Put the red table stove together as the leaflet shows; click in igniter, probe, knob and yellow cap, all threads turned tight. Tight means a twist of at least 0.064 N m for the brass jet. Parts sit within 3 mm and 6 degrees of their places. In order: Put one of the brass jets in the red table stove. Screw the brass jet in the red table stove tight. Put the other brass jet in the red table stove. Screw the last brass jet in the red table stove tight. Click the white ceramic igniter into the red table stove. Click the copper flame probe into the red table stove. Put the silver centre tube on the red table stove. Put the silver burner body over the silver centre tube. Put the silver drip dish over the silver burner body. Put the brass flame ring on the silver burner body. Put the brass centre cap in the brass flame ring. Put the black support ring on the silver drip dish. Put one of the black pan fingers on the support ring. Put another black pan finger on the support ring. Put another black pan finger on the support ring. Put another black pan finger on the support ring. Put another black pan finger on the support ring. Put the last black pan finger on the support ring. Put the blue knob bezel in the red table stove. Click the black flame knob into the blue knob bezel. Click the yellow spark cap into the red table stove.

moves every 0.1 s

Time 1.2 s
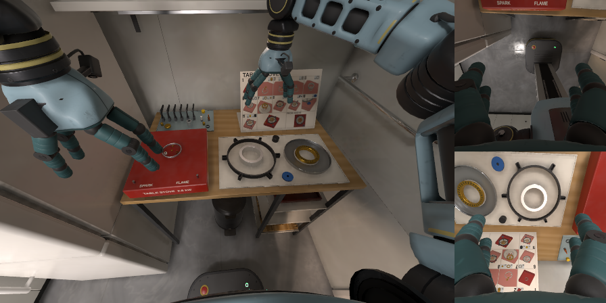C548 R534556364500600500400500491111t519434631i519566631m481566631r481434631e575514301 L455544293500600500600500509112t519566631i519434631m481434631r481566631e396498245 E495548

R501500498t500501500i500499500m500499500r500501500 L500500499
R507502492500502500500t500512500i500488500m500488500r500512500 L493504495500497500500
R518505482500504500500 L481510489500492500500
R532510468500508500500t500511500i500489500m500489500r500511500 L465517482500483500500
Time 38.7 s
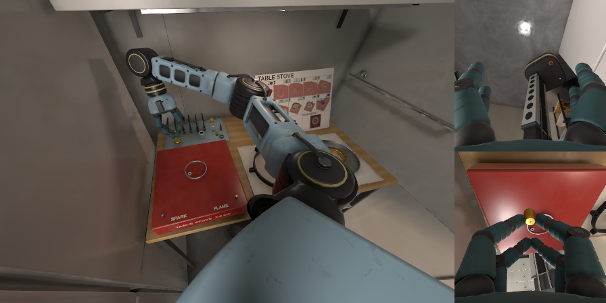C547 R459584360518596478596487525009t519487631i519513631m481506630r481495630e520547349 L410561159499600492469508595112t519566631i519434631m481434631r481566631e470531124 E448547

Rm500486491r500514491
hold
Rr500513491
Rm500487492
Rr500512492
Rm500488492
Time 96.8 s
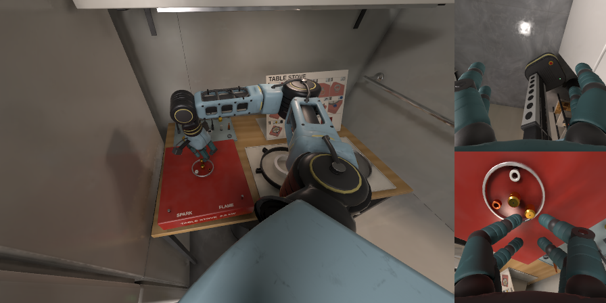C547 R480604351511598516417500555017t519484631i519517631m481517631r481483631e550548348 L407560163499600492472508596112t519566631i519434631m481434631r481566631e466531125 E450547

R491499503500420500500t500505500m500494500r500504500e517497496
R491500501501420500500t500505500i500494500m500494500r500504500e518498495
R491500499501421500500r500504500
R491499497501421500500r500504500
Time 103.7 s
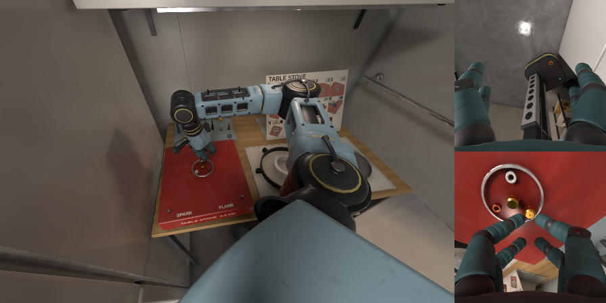C547 R481604350512598515423500563011t519486631i519513631m481514631r481487631e550548348 L407560163499600492472508596112t519566631i519434631m481434631r481566631e466531125 E450547

R491500503501421500500t500504500i500496500m500496500r500503500e516498497
R491500501501420500500t500508497i500488495m500488495r500512495e518498496
R491500499500420500500t500499501i500502501m500502501r500498501e518498496
R491499497500420500500t500507497i500489495m500489495r500512495e518499495
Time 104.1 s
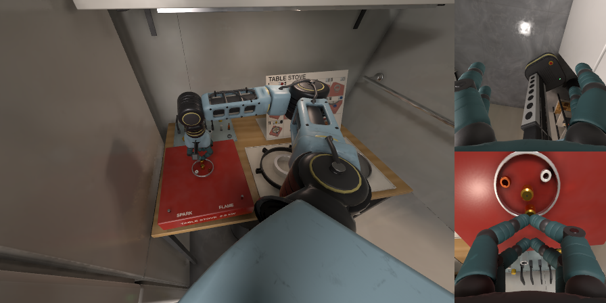C547 R477604351497598519401500484000t519493630i519506629m481507629r481493629e555548347 L407561163499600492472508596112t519566631i519434631m481434631r481566631e466531125 E450547

R492499495500421500500t500498501i500504502m500503502r500497502e516500495
R493500493501421500500e514500495
R494500491501420500500e511501497
R496500490501420501500e508501497
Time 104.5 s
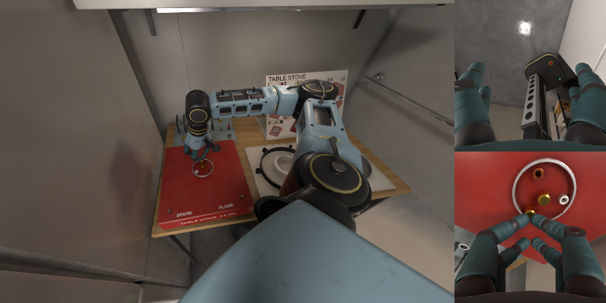C547 R474604349484598510446500416001t519491631i519509631m481509631r481491631e560548346 L407561163499600492472508596112t519566631i519434631m481434631r481566631e466531125 E450547

R498499490500420501500e505501498
R501499490500421501500e501500500
R503499490500421501500e496500502
R505500490500420500500e492500503
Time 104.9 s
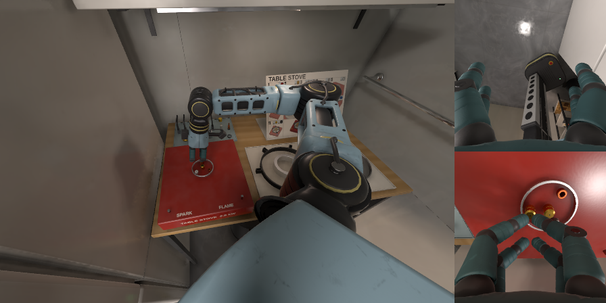C547 R474604346481598494528500404002t519491631i519510631m481509631r481491631e561548345 L407561163499600492472508596112t519566631i519434631m481434631r481566631e466531125 E450547

R506500491500422500500e489500504
R506499493500429500500
R506500495500441501500
R505502497500460501500
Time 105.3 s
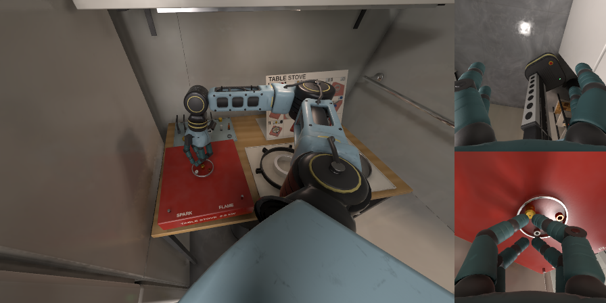C547 R476604343491598483587500451002t519491631i519510631m481509631r481491631e557548347 L407561163499600492472508596112t519566631i519434631m481434631r481566631e466531125 E450547

R503505498
R502507499
R501507499500499500500
R499506500500513500500
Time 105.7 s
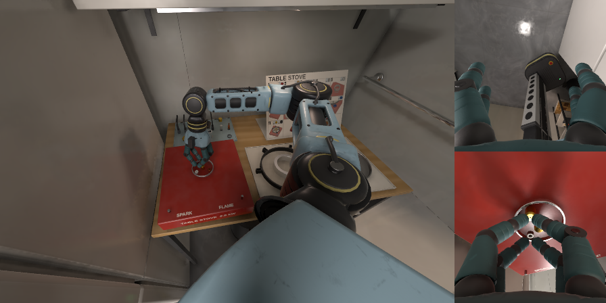C547 R476605343493598481595500468002t519491631i519510631m481509631r481491631e556549347 L407561163499600492472507596112t519566631i519434631m481434631r481566631e466531125 E450547

R498505501500529500500
R496504504500549500500t500499501
R495504506499564500500
R495504508499573500500
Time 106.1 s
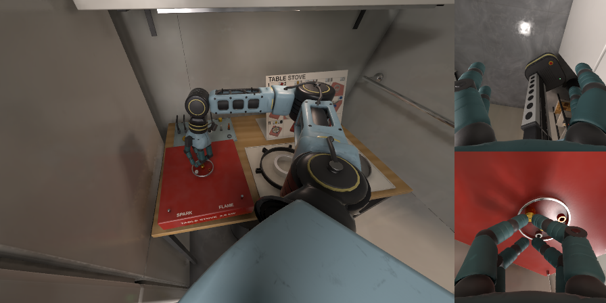C547 R475606344487598486574501433003t519490631i519509630m481509631r481491631e559549347 L407561163499600492472507596112t519566631i519434631m481434631r481566631e466531125 E450547

R496504509499578501500i500501501e510499497
R498504510499580501500e506497499
R500504510499580501500
R502504510499580501500
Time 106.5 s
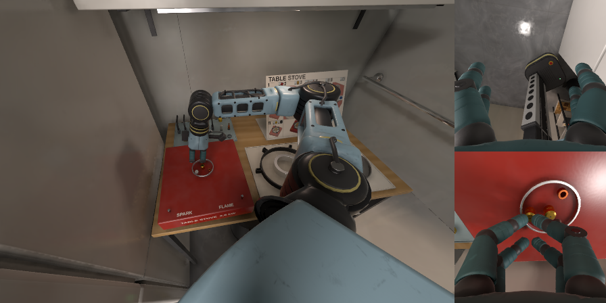C547 R474606347481598500501501400003t519490631i519509630m481509631r481491631e561548346 L407561163499600492472507596112t519566631i519434631m481434631r481566631e466531125 E450547

R504504510500581501500
R506504509500581501500i500501502
R508504508500581501500
R509504506500581501500
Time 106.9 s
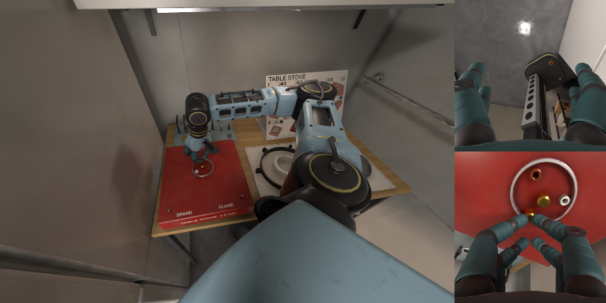C547 R475606351487598514426500433004t518490631i519510631m481509631r481491631e558549347 L407561163499600492472507596112t519566631i519434631m481434631r481566631e466531125 E450547

R510504505500581501500t500501500e484499506
R511504503501581500500
R511504501501581500500
R511504498501581500500
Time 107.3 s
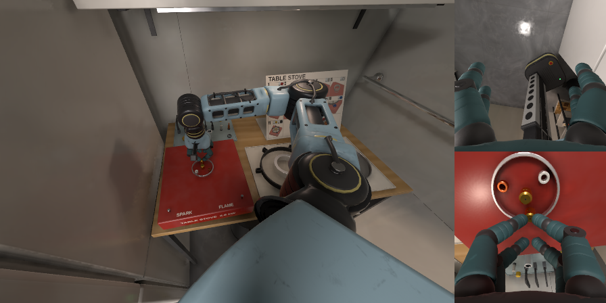C547 R478605352502598519401500511004t518489632i519510632m481509631r481491631e553548348 L407560163499600492472507596112t519566631i519434631m481434631r481566631e466531125 E450547

R510504496501580500500
R510504494501580499500e486502503
R508505493500580499500t500502499e489502502
R506504491500581499500e491500502
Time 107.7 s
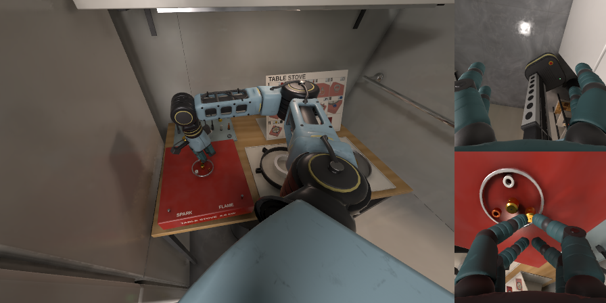C547 R481606350515598511442500582004t518490631i519510632m481509631r481491631e549549349 L407561163499600492472507596112t519566631i519434631m481434631r481566631e466531125 E450547

R505505491500581499500i500501500
R503504490500581499500t501502499i500500499
R500504490500581499500
R498504491500581499500i500499500
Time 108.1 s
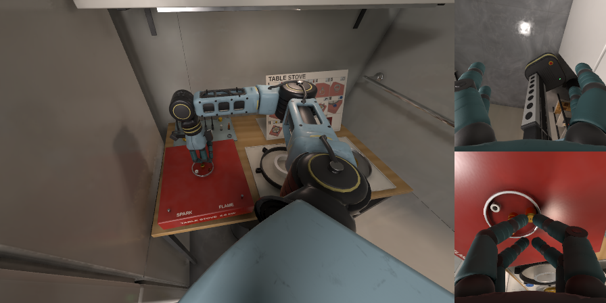C547 R482606346518598496524500597004t519490631i519511631m481509631r481491631e548549349 L407560163499600492472507596112t519566631i519434631m481434631r481566631e466531125 E450547

R496504492499579499500
R496504493499571499500t500501500e510501498
R496504495499560499500i500499501e510500498
R497504497499541499500e506497499
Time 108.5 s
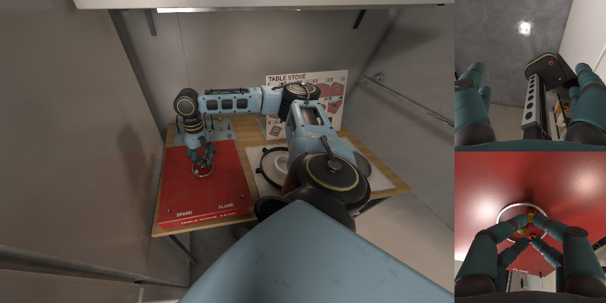C547 R480606344510598484585500553004t519490631i519511631m481509631r481491631e551550348 L407561163499600492472507596112t519566631i519434631m481434631r481566631e466531125 E450547

Rt500502500i500499501e504500499
Ri500499501
hold
R501504499
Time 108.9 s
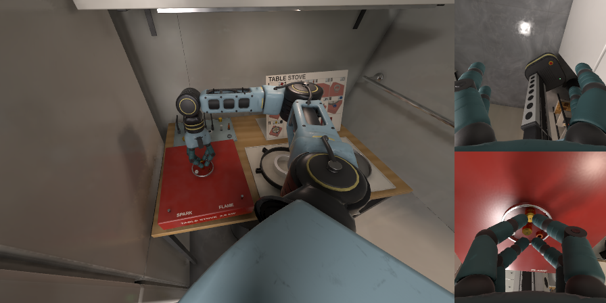C547 R479606344507598482593500536004t519490631i519510631m481509631r481491631e552550348 L407561163499600492472507596112t519566631i519434631m481434631r481566631e466531125 E450547

hold
R501503499t500498500i500503501m500505500r500495500
R501499499t500497500i500504501
R502495499499498500500i500505501m500504500
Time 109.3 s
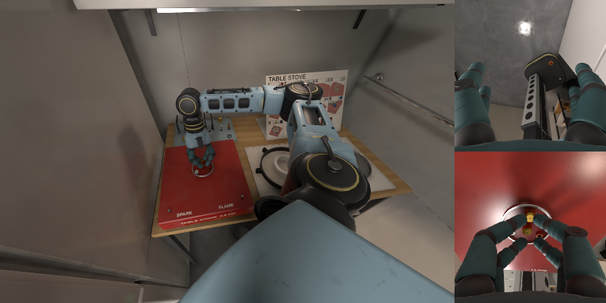C547 R480606343507598482593500536008t519488631i519512632m481513631r481487631e552550348 L407561163499600492472507596112t519566631i519434631m481434631r481566631e466531125 E450547

R503493500499486500500t500497500i500504500
R504494502500471500500
R506496503500452500500i500500499
R506499505500437500500
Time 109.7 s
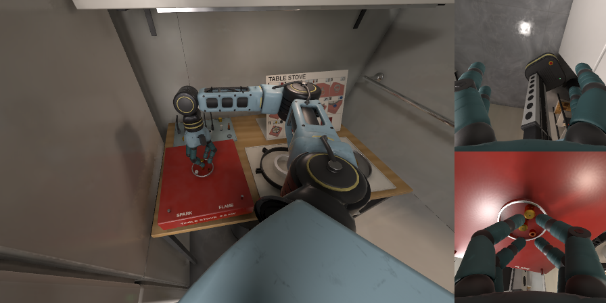C547 R481604344512598485577500564013t519486631i519515631m481514631r481486631e551550348 L407560163499600492472508596112t519566631i519434631m481434631r481566631e466531125 E450547

R506500507500428500500e491498502
R505500509500423500500e492495502
R504499509500422500500
R502499510500421500500
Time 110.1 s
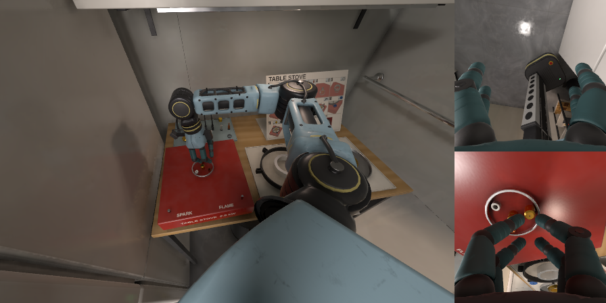C547 R482604347519598498507500600012t519486631i519514631m481514631r481486631e548549349 L407560163499600492472508596112t519566631i519434631m481434631r481566631e466531125 E450547

R499499509501421500500
R497500509501420500500
R495500508501420499500
R494500507500421499500t500505500i500496500m500496500r500504500
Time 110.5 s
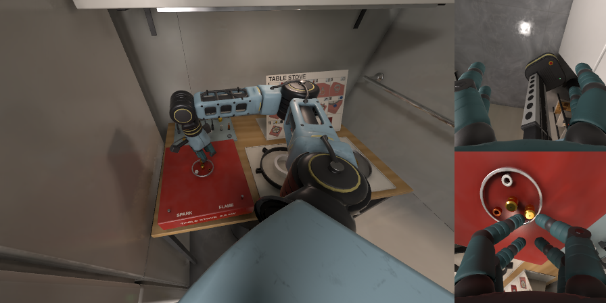C547 R481604350514598514430500571012t519486631i519514631m481514631r481486631e549549349 L407560163499600492472508596112t519566631i519434631m481434631r481566631e466531125 E450547

R492499505500421499500t500507497i500490496m500490496r500510496e514498498
R491499503500421500500t500504500i500496500m500496500r500504500e517496497
R491499501500420500500t500508497i500488495m500488495r500512495
R491500499500420500500t500498501i500502501m500502501r500498501
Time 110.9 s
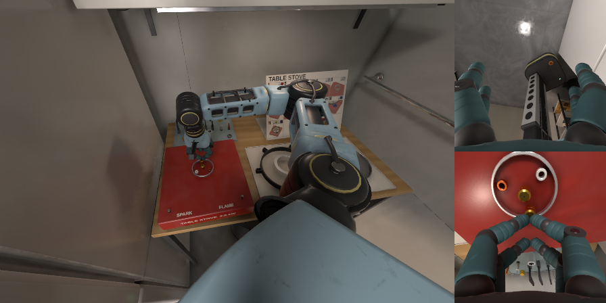C547 R478604351499598519400500495000t519493630i519506629m481506629r481493629e554548348 L407560163499600492472508596112t519566631i519434631m481434631r481566631e466531125 E450547

R491500497501420500500t500507497i500489495m500489495r500511495
R492500495501421501500t500498501i500504502m500503502r500497502
R493500493500421501500
R495499492500421500500
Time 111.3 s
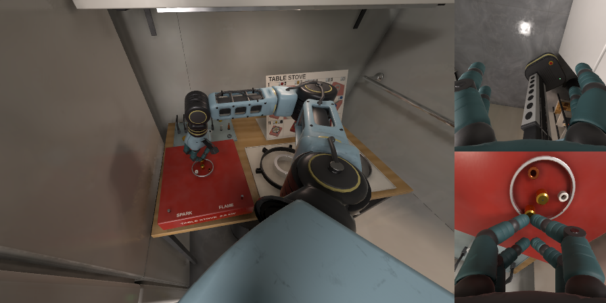C547 R475604350485598512438500422001t519491630i519508630m481508631r481492631e559549346 L407560163499600492472508596112t519566631i519434631m481434631r481566631e466531125 E450547

R497499491500420500500
R498499490500420501500e505498499
R500500489500420501500m500501500e501498501
R502500490500420501500e497497502
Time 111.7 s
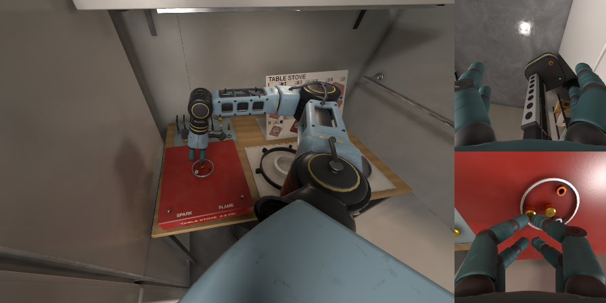C547 R474604347481598498507500400002t519491631i519510631m481509631r481491631e561549345 L407561163499600492472508596112t519566631i519434631m481434631r481566631e466531125 E450547

R505500490500420501500
R506499491500422501500
R507499493500430501500
R506500495500441501500
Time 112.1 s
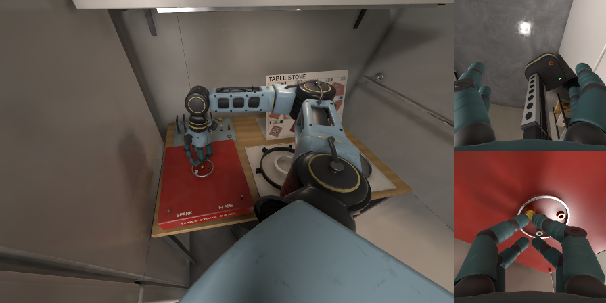C547 R476604344489598483583500444003t519491631i519510631m481510631r481491631e558548346 L407561163499600492472508596112t519566631i519434631m481434631r481566631e466531125 E450547

R505502496500460500500
R503505498
R502507499
R501507499500499500500
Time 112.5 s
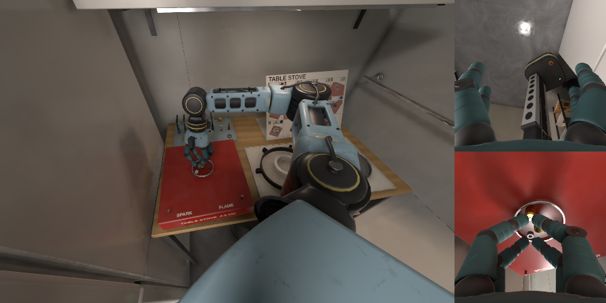C547 R477606343494598481595500468002t519491631i519510631m481510631r481491631e556549347 L407561163499600492472507596112t519566631i519434631m481434631r481566631e466531125 E450547

R499506500500514500500
R497505501500530500500t500499501
R496504504500550500500
R495504506500565500500
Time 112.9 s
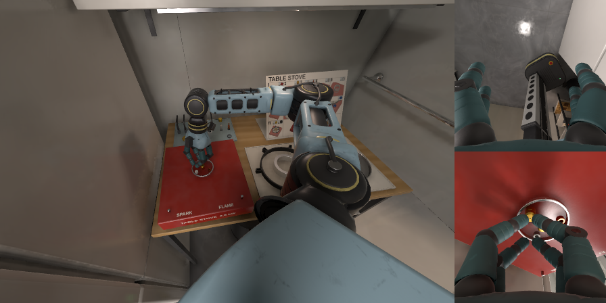C547 R475606344488598485580500439003t518491631i519510631m481510631r481491631e557549347 L407561163499600492472507596112t519566631i519434631m481434631r481566631e466531125 E450547

R495504508499576501500t500499501i500500501e513498496
R496504509499580501500e510497497
R498504510499582501500
R500504511499583501500
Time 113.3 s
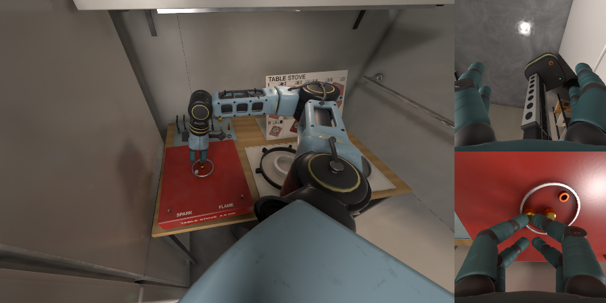C547 R474606347481598499509501400003t518490631i519509631m481510631r481491631e560549346 L407561163499600492472507596112t519566631i519434631m481434631r481566631e466531125 E450547

R502504511499583501500t501499501
R504504510500583501500
R506504509500583501500
R508504508500583501500e486500505
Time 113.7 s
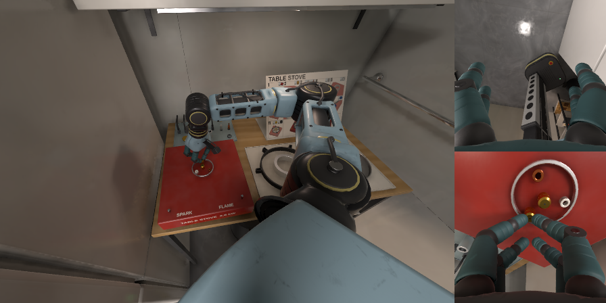C547 R475606350487598514429500429004t519490632i519510631m481510631r481491631e559549346 L407561163499600492472507596112t519566631i519434631m481434631r481566631e466531125 E450547

R510504506501583501500e484499505
R511504504501583501500e482498505
R511504502501583500500
R511504500501583500500t500501500
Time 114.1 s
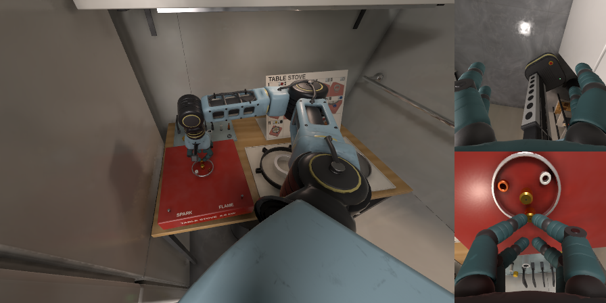C547 R478606352502598519400500509004t519489632i519510631m481510631r481491631e554549348 L407561163499600492472507596112t519566631i519434631m481434631r481566631e466531125 E450547

R511504498501583500500t500501499
R510504496501583500500
R509504493501583500500
R508504492500582499500e490501502
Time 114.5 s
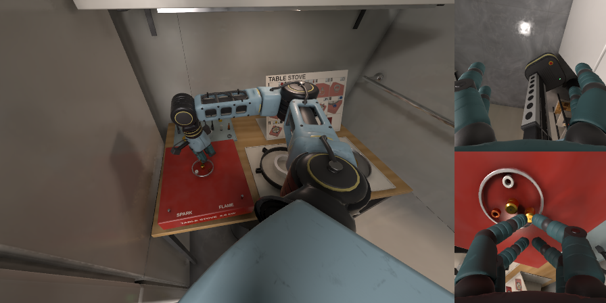C547 R481606350515598511442500582005t518489631i519510631m481510631r481491631e549550349 L407561163499600492472507596112t519566631i519434631m481434631r481566631e466531125 E450547

R506504492500574499500t501502500
R504503493500562499500i500500501
R503503495500542499500t501503499
hold
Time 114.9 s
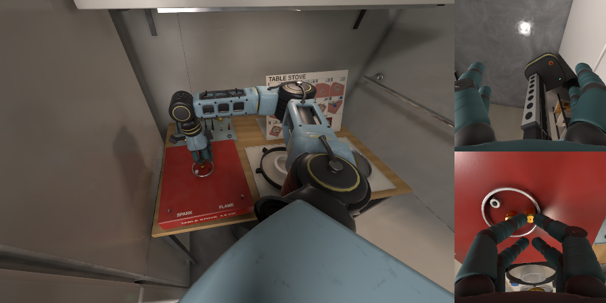C547 R482606347519598500500500600006t519489631i519512632m481510631r481491631e548550349 L407561163499600492472507596112t519566631i519434631m481434631r481566631e466531125 E450547

Rt500503499i500498500
Rt500503499i500497500
hold
Rt500503499i500497499
Rt500497499i500503499m500506500r500494500
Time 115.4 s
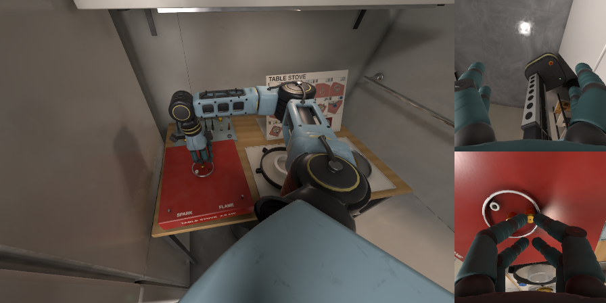C547 R482606347519598499506500600006t519489631i519512632m481510631r481491631e548550349 L407561163499600492472507596112t519566631i519434631m481434631r481566631e466531125 E450547

Rt500493499i500507499m500509500r500491500
Rt499492499i500508499m500508500
Rt499492500i500508500
Rt499493501i500503500
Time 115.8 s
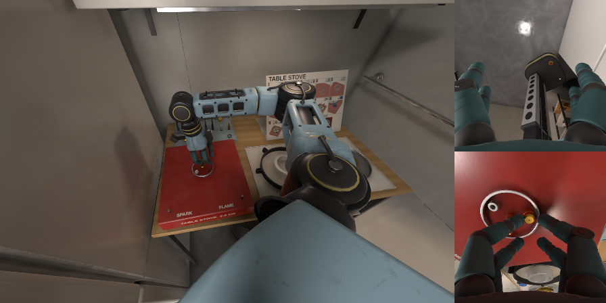C547 R482607347519598499506500600016t519485629i519517631m481517631r481483631e548550349 L407560163499600492472508596112t519566631i519434631m481434631r481566631e466531125 E450547

Rt500493502
R502499498t500493502i500499500
R502495498t500492502
R502491498t500493502i500495500m500495500r500505500
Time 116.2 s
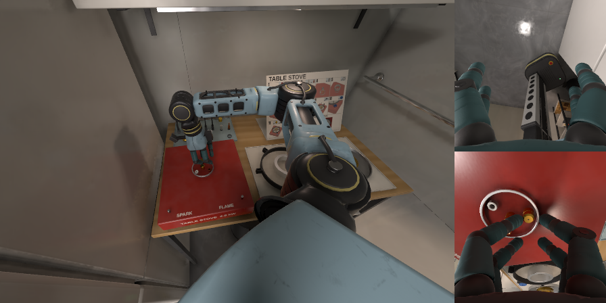C547 R482606347520598499506500600020t519483630i519519631m481518631r481482631e548550349 L407560163499600492472508596112t519566631i519434631m481434631r481566631e466531125 E450547

R502491498t500496502
Rt500497501i500495500m500495500r500505500
Ri500495500m500495500r500505500
Ri500495500m500495500r500505500
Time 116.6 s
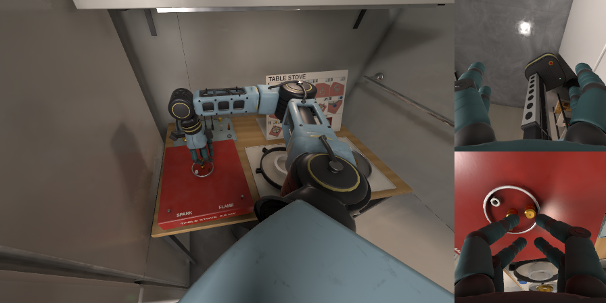C547 R483604347520598499506500600018t519479631i519513631m481513631r481488631e548549349 L407560163499600492472507596112t519566631i519434631m481434631r481566631e466531125 E450547

Ri500495500m500495500r500505500
Ri500495500m500495500r500505500
Ri500495500m500495500r500505500
Ri500495500m500495500r500505500
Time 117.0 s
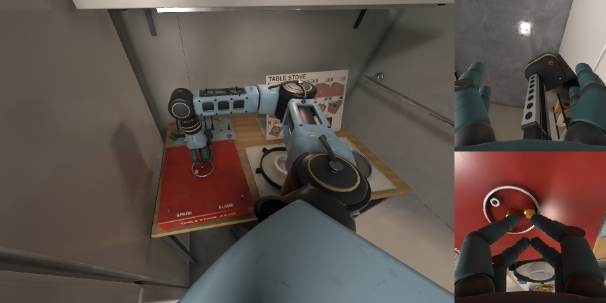C547 R483604347520598499506500600013t519479631i519508631m481507631r481493631e548549349 L407560163499600492472508596112t519566631i519434631m481434631r481566631e466531125 E450547

Rt500502500i500497499m500496499r500504499
Rt500511497i500486493m500485492r500516492
Rt500505500i500498500m500497499r500503499
Rt500504501
